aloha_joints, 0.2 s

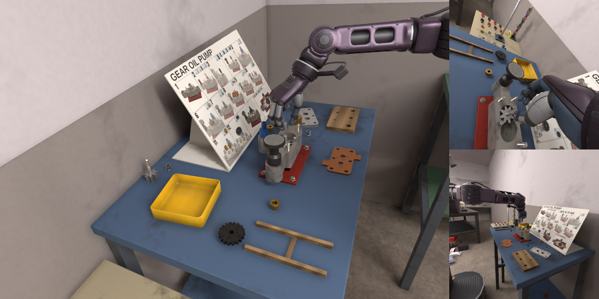R joints 87 63 -88 79 113 -57 -41, 551 -295 135, 2 2 -100, 64 77 3, 18, tips 13 24 104, 20 55 105, 6 55 105, -8 33 55, -18 33 50. Torso joints 678. Base. Camera 373 333 518, 41 -71 -57, -90 -43 -10
[1.510, 1.099, -1.544, 1.383, 1.967, -0.995, -0.721, 0.22, 0.013, 0.024, 0.104, 0.020, 0.055, 0.105, 0.006, 0.055, 0.105, -0.008, 0.033, 0.055, -0.018, 0.033, 0.050, 0.678, 0.000, 0.000, 0.000]

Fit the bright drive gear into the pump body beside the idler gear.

[1.585, 1.096, -1.562, 1.380, 1.979, -1.047, -0.698, 0.23, 0.013, 0.024, 0.104, 0.020, 0.055, 0.105, 0.006, 0.055, 0.105, -0.008, 0.033, 0.056, -0.017, 0.033, 0.050, 0.681, 0.000, 0.000, 0.000]
